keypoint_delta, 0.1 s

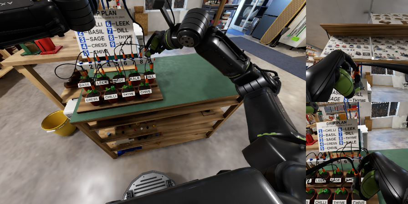R -35 184 447, -68 71 16, 7 -15 99, 2, tips 18 34 106, 20 57 108, 7 46 62, -10 43 56, -22 42 50. L -139 -7 519, 35 27 90, 45 79 -41, 2, tips 18 -34 106, 19 -56 108, 7 -45 63, -10 -43 56, -21 -41 51. Base. Camera 493, 0 74 67, 100 0 0

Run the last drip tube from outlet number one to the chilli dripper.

R472481504499497508499498499t502507497i500492495m500500500r500500500l500500500 L460524507493510498494520496t500494497i501507495m500500501r500500500l500500500 B500500500
